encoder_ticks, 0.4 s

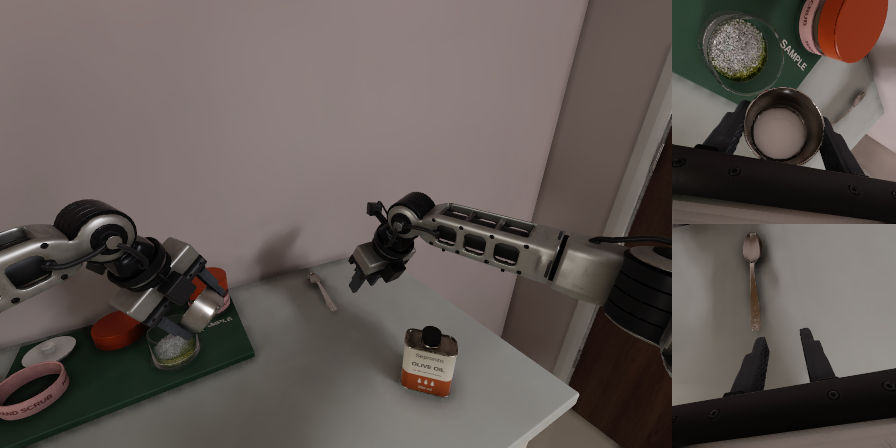R joints 83 42 -82 76 -103 62 17, 632 -229 73, 48 18 -86, 32 -95 -2, 35. L joints 84 30 -78 83 -100 69 95, 583 72 106, 35 -35 -87, 59 -64 50, 70. Torso joints 317. Base. Camera 129 -26 427, 89 -26 -38, -28 -96 0
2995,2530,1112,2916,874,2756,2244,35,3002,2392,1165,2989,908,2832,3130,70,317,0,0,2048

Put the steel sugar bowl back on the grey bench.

3004,2319,1089,2681,820,2773,2340,35,2967,2369,1121,3096,805,2694,2851,61,317,0,0,2048
